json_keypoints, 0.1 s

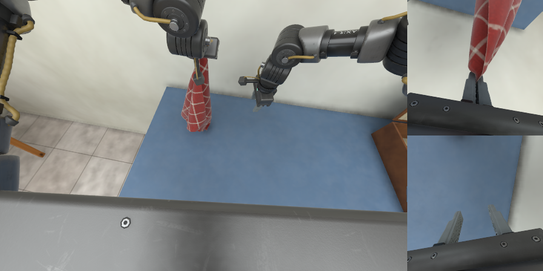R 595 -191 205, 20 3 -98, 97 10 21, 50. L 621 31 415, 76 -11 -64, 14 99 0, 2. Base. Head 3 60. Camera 117 3 744, 50 3 -87, 5 -100 0
{"right": {"points": [570.8, -193.5, 322.9, 561.2, -194.1, 198.2, 629.5, -187.0, 212.6]}, "left": {"points": [530.1, 43.8, 491.5, 622.8, 41.7, 414.6, 619.7, 19.9, 414.6]}, "base": [0.0, 0.0, 0.000], "head": [0.051, 1.048]}

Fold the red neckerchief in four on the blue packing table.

{"right": {"points": [570.9, -193.4, 322.8, 561.3, -194.0, 198.2, 629.6, -186.9, 212.6]}, "left": {"points": [518.2, 42.8, 521.6, 612.8, 39.2, 447.1, 610.0, 19.4, 447.2]}, "base": [0.1, 0.0, 0.000]}
